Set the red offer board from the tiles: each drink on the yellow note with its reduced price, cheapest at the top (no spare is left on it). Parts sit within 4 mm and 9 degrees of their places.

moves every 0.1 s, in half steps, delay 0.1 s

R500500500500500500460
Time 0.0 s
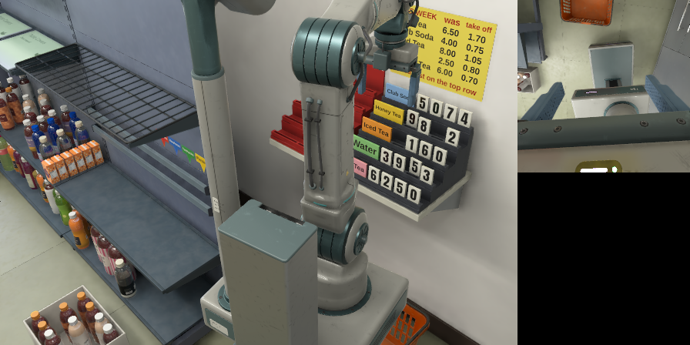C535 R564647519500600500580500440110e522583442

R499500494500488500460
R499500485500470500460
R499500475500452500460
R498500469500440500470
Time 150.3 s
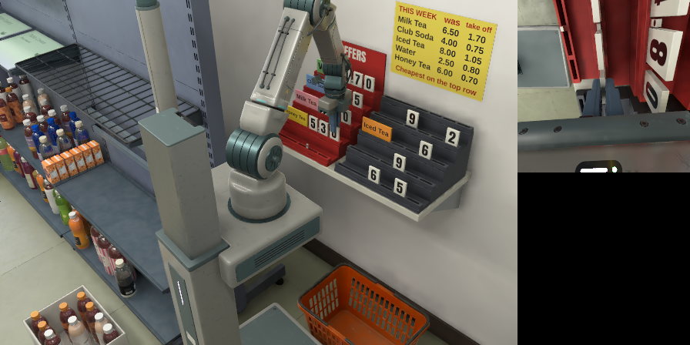C535 R548731623500600499574500568005e522606571

hold
hold
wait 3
R500486498
R500470498
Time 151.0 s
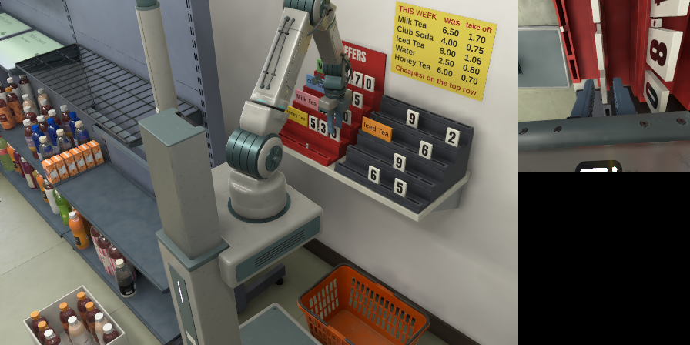C535 R548731623500600499574500568025e522606571

R502446498
R509430498
R538428485
R569438471
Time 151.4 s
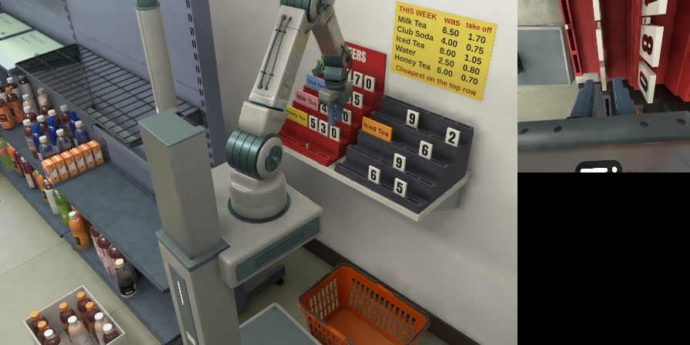C535 R549720622500600499574500568025e520601564

R598464461
R605486456
R596502458
R582506466
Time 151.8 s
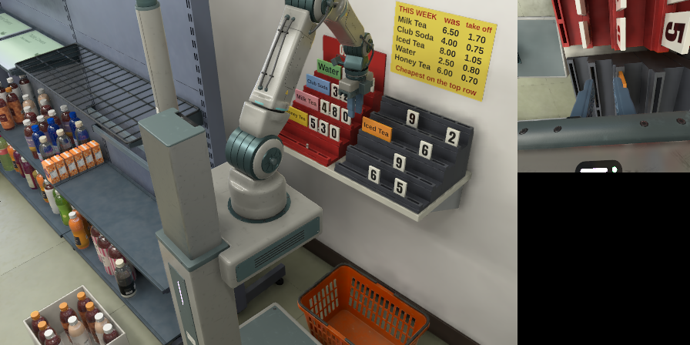C535 R568713614500600499574501568025e527601559

R558510477
R538512485
R520510494
R507504497
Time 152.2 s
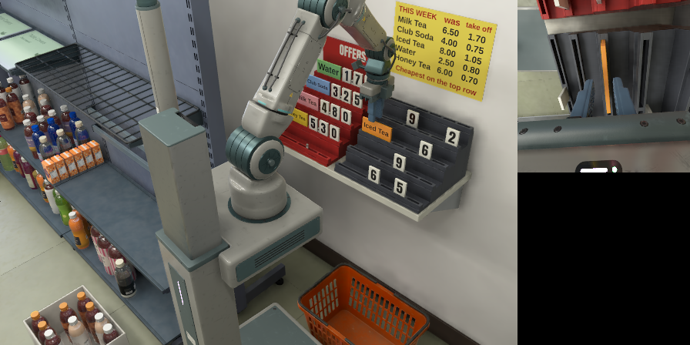C535 R578715610500600499574501568025e532604558

hold
hold
hold
R500512500
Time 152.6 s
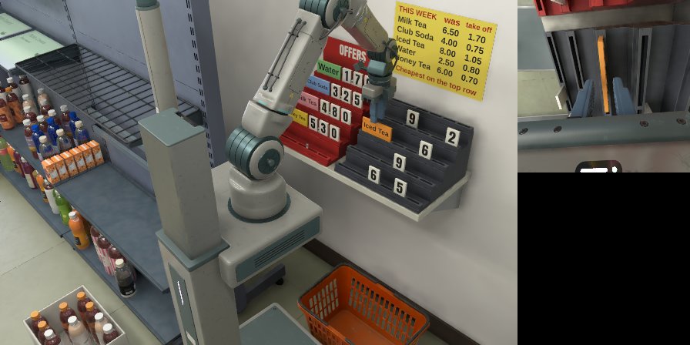C535 R579716610500600499574501568025e532604558

R500524500
R500530500
R500526500
R500516500
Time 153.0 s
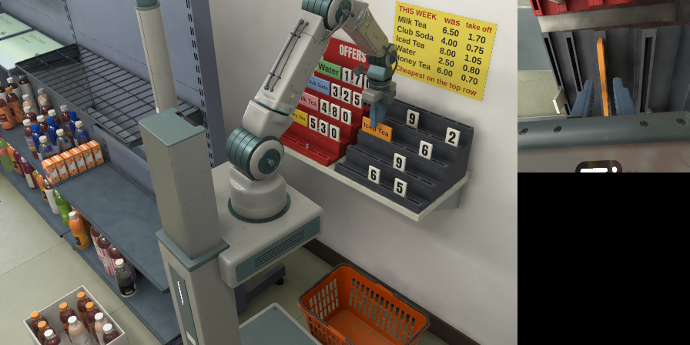C535 R579721610500600499574501568025e534606560

R500510498
hold
hold
hold
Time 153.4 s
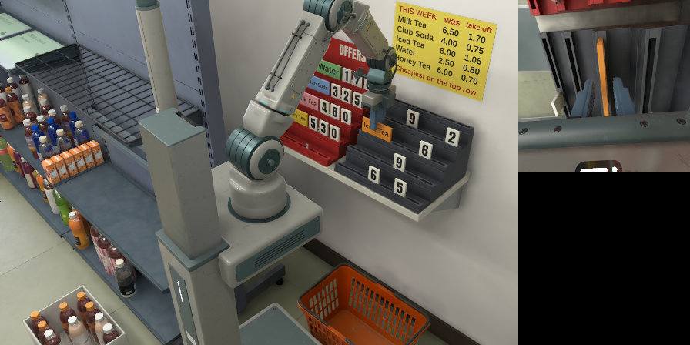C535 R579722609500600499574501568025e534606560

R500498500500500500475
hold
hold
hold
hold
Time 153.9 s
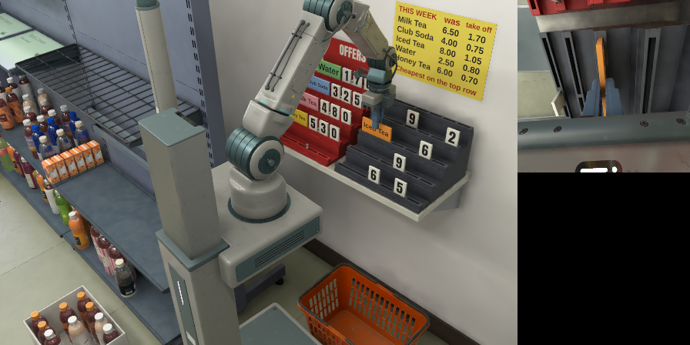C535 R579722609500600499574501568005e534606560

R500500500
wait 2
R500488500
R500472500
R500450500
R496434501
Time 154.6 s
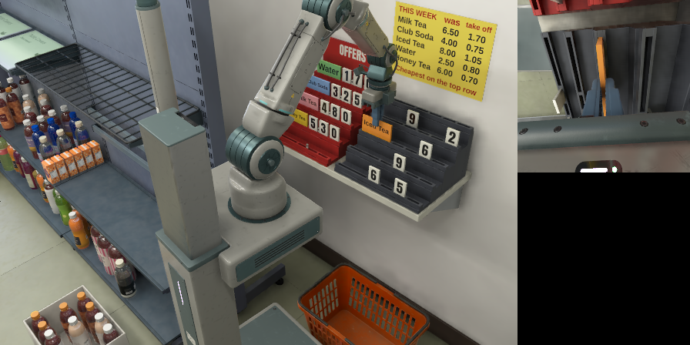C535 R579717610500600499574501568005e533604558

R480426510
R457428520
R432456535
R414490544
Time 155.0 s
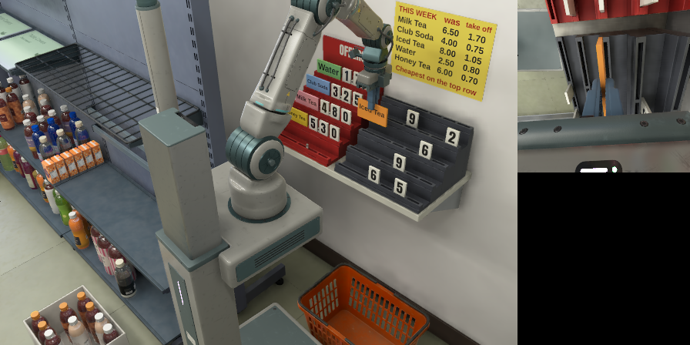C535 R571704613500600499574500568005e525599555

R405516548
R405522548
R403524548e465500532
R405526548
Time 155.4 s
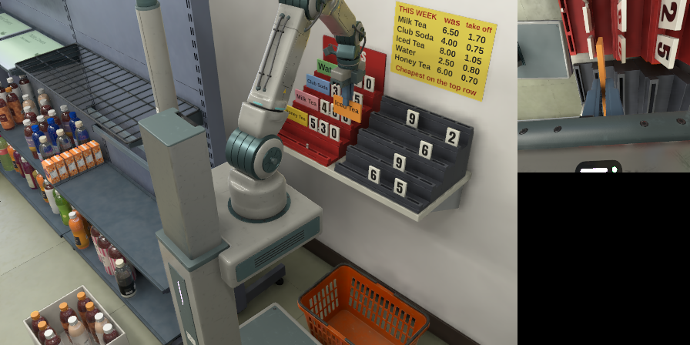C535 R552707623500600499574500568005e518598561

R405526548
R407526547
R405524548
R405526548
